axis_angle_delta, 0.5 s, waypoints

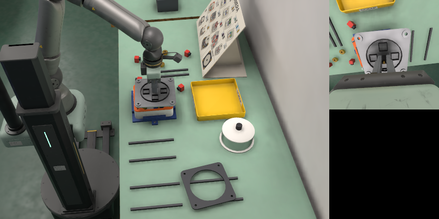R -79 -416 945, -1 0 -100, -100 4 1, 12. Base. Camera -1079 -398 1912, 67 -3 -74, -8 -100 -3

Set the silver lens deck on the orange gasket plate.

position: 4.8 1.0 -3.0; rotation: 0.09 -0.07 0.99 2.4; gripper: 0.0
